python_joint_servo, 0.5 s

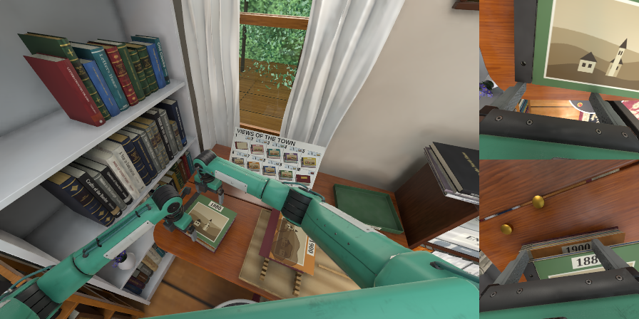R joints 51 -2 -65 61 -130 92 -91, 603 95 75, -10 1 -100, -57 -82 4, 110. L joints 26 35 -50 111 45 -100 18, 457 200 75, -5 -2 -100, -57 -82 4, 110. Torso joints 737. Base. Head -6 45. Camera 139 22 774, 70 -9 -71, -10 -99 2
right.servo_j([0.897, -0.032, -1.129, 1.065, -2.274, 1.602, -1.589])
right.gripper.move(0.110)
left.servo_j([0.451, 0.616, -0.865, 1.938, 0.779, -1.752, 0.315])
left.gripper.move(0.110)
torso.move(0.737)
base.move(0.000, 0.000, 0.000)
head.move(-0.104, 0.787)

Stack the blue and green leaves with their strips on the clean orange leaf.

right.servo_j([0.902, -0.069, -1.127, 1.017, -2.252, 1.590, -1.613])
left.servo_j([0.460, 0.621, -0.851, 1.924, 0.771, -1.721, 0.299])
head.move(-0.105, 0.790)
